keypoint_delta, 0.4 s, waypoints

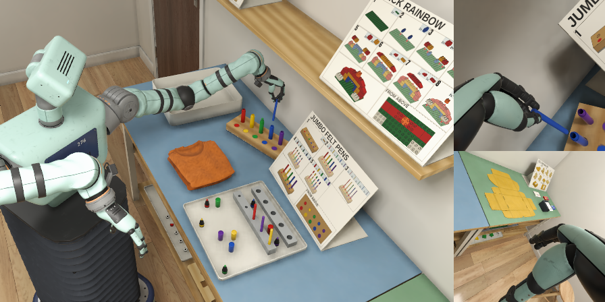R -189 877 640, 0 100 0, 81 0 -58, 81, tips 13 -10 103, 18 89 104, 3 90 105. L 243 1046 1458, 8 99 -7, -96 6 -27, 0, tips 11 -34 104, 18 -50 106, 3 -43 103. Base. Camera 2064, 3 67 74, 100 -5 0

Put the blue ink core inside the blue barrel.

R500500500 L498561497t501495499i500503499m500501500
